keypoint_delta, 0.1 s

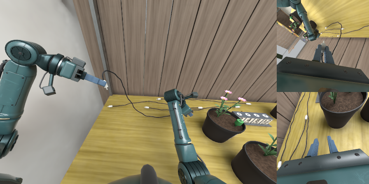R 306 424 390, 68 71 16, 22 1 -98, 30. L -142 180 319, 79 58 22, -47 34 81, 12. Base. Camera 549, 0 57 82, 100 0 0

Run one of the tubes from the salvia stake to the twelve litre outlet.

R484522532496505497493506496 L500500500505496491494504510 B500500500
